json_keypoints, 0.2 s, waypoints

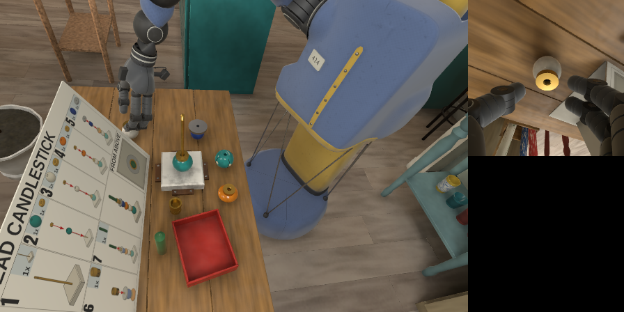R 735 -181 81, 34 0 -94, 0 100 0, 52, tips 0 -38 177, 15 37 178, -15 37 178. Camera 862 399 663, -44 -44 -79, -82 54 16
{"arm": {"points": [694.3, -181.4, 193.7, 735.2, -217.5, 80.8, 735.0, -145.1, 80.8], "thumb": [0.0, -38.1, 176.5], "index": [15.2, 36.7, 178.1], "middle": [-15.2, 37.0, 178.4]}}

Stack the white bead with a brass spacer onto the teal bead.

{"arm": {"points": [694.8, -182.6, 169.1, 735.7, -218.6, 56.3, 735.5, -146.5, 56.2], "thumb": [0.0, -37.8, 176.2], "index": [15.2, 36.5, 178.1], "middle": [-15.2, 36.3, 178.3]}}
